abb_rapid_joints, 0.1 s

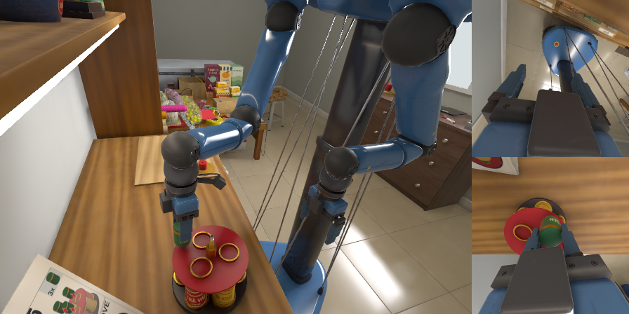R joints -36 34 71 0 -103 35, 533 113 176, 3 2 -100, 1 -100 -2, 42. L joints 0 -46 143 0 -97 0, 166 216 131, 0 0 -100, 0 -100 0, 94. Torso joints 807. Base. Camera 629 516 645, -42 -74 -53, -89 45 8
T_ROB_R: MoveAbsJ [-36.0,34.3,70.9,-0.3,-103.0,35.2], vmax, fine, tool0;
T_ROB_R: g_MoveTo 42.1;
T_ROB_L: MoveAbsJ [0.2,-45.9,142.9,0.0,-97.0,0.0], vmax, fine, tool0;
T_ROB_L: g_MoveTo 94.0;
Set_torso [807.1];
Set_base [0.0,0.0,0.0];

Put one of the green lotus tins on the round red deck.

T_ROB_R: MoveAbsJ [-40.0,38.9,62.8,0.0,-99.9,36.2], vmax, fine, tool0;
T_ROB_R: g_MoveTo 31.0;
T_ROB_L: MoveAbsJ [0.0,-45.9,142.9,0.0,-97.0,0.1], vmax, fine, tool0;
Set_base [0.1,0.1,0.0];
